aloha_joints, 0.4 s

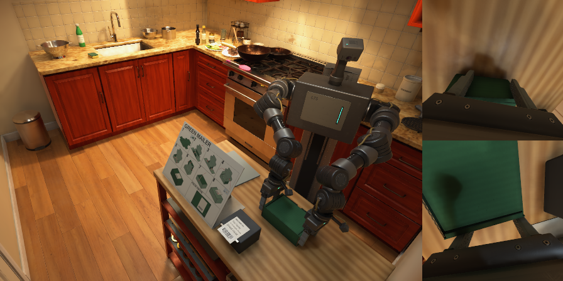R joints 102 -5 -124 61 -62 18 88, 654 -49 34, 17 -3 -99, 93 -32 17, 80. L joints 97 2 -123 39 -63 28 26, 723 149 34, 14 -8 -99, 93 -32 16, 80. Torso joints 655. Base. Camera 1447 141 924, -69 -43 -58, -55 84 3
[1.690, 0.027, -2.151, 0.682, -1.092, 0.482, 0.453, 0.72, 1.789, -0.094, -2.166, 1.059, -1.084, 0.316, 1.541, 0.72, 0.655, 0.000, 0.000, 0.000]

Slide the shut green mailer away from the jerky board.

[1.689, 0.024, -2.153, 0.673, -1.084, 0.487, 0.449, 0.72, 1.787, -0.095, -2.165, 1.054, -1.080, 0.313, 1.543, 0.72, 0.655, 0.000, 0.000, 0.000]
